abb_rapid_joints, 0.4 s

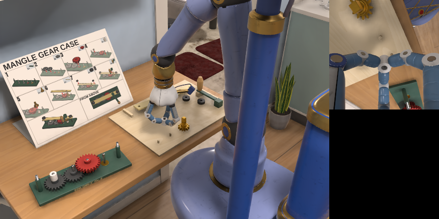R joints 19 11 20 133 -6 37 -115, 376 -2 76, 0 0 -100, -51 86 0, 15, tips 0 -15 131, 14 7 131, -14 7 131. Torso joints 530. Base. Camera -393 658 843, 62 -53 -58, -66 -75 -1
MoveAbsJ [18.7,10.6,19.5,133.4,-5.6,37.0,-115.5], vmax, fine, tool0;
g_MoveTo 15.2;
Set_thumb [0.0,-15.4,130.8];
Set_index [14.0,7.4,131.0];
Set_middle [-13.8,7.2,131.3];
Set_torso [530.2];
Set_base [0.0,0.0,0.0];

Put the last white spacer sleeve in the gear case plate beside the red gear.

MoveAbsJ [17.4,9.5,20.4,132.5,-4.9,39.0,-113.6], vmax, fine, tool0;
g_MoveTo 0.6;
Set_thumb [0.0,-11.9,128.7];
Set_index [7.4,4.0,127.1];
Set_middle [-6.6,3.4,126.4];
Set_base [0.1,0.1,0.0];
